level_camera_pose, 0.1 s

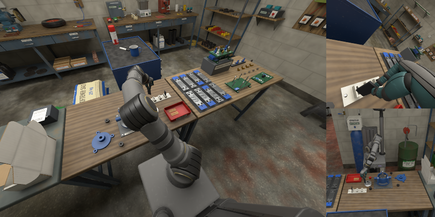R -93 502 589, 1 100 3, 52 -3 85, 0, tips 13 31 105, 14 44 106, 6 37 57. Base. Camera 660, 0 78 63, 100 0 0
R477626397501600503552497585000t500500500i500500500m500500500 B500500500

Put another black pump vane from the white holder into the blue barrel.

R465619382500600504523497597000t501508498i501495498
